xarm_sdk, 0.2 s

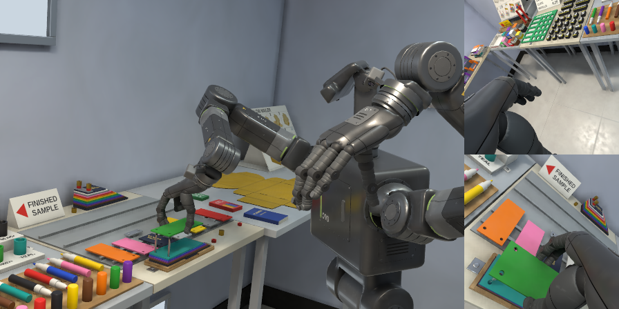R 450 -151 94, 0 0 -100, 66 -75 0, 53, tips 16 13 124, 24 81 125, 6 81 125, -10 43 56, -22 42 50. L 382 495 354, 0 0 -100, -100 0 0, 96, tips 15 12 123, 21 -106 124, 4 -106 125, -13 -107 122, -28 -104 102. Base. Camera 788 1195 556, -32 -93 -19, -95 31 10
right.set_servo_cartesian([449.6, -151.4, 94.0, 179.9, 0.3, 41.5])
right.set_gripper_position(473)
right.move_thumb(15.5, 12.5, 124.4)
right.move_index(24.1, 80.8, 125.2)
right.move_middle(6.2, 80.9, 125.4)
right.move_ring(-10.3, 42.8, 56.2)
right.move_little(-22.0, 42.0, 50.5)
left.set_servo_cartesian([381.6, 494.7, 353.7, 179.9, -0.1, -90.0])
left.set_gripper_position(850)
left.move_thumb(15.0, 12.0, 123.1)
left.move_index(21.1, -105.6, 124.2)
left.move_middle(4.0, -106.2, 125.3)
left.move_ring(-12.6, -106.9, 121.5)
left.move_little(-28.2, -104.4, 102.2)
base.move(0.0, 0.0, 0.0)

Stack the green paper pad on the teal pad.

right.set_servo_cartesian([448.8, -151.9, 90.2, 179.9, 0.0, 41.5])
right.set_gripper_position(340)
right.move_thumb(16.1, 26.1, 123.2)
right.move_index(23.5, 73.9, 124.6)
right.move_middle(6.1, 74.5, 124.3)
right.move_ring(-10.6, 42.2, 56.0)
right.move_little(-21.4, 41.2, 50.8)
left.set_servo_cartesian([381.4, 494.5, 353.9, 180.0, -0.1, -90.0])
